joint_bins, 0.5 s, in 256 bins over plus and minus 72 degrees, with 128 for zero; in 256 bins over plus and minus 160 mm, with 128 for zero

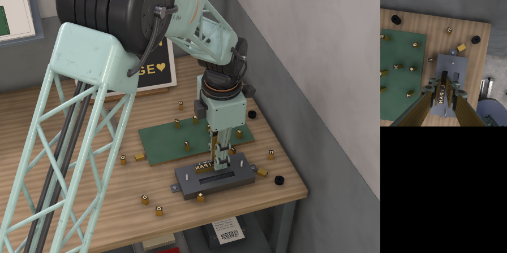R joints -10 38 100 0 42 46, 805 132 55, 1 0 -100, -59 -80 -1, 15. Torso joints 17. Base. Camera 30 -366 1077, 57 43 -70, 59 -81 -1

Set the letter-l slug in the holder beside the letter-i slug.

128 128 128 127 128 129 43 128 128 128 128
